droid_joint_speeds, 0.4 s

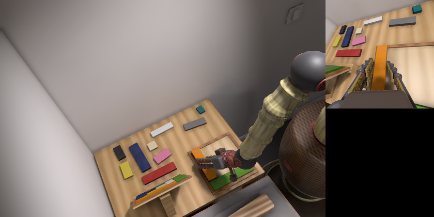R joints -2 13 44 107 77 -33 1, 558 -130 55, 38 -52 -76, -92 -26 -29, 42. Torso joints 179. Base. Camera 760 414 1239, -8 -61 -79, -94 31 -14

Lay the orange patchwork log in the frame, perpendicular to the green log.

[-0.01, 0.03, 0.04, -0.03, -0.04, -0.01, 0.06, 0.75, 0.000, 0.000, 0.000, 0.000]
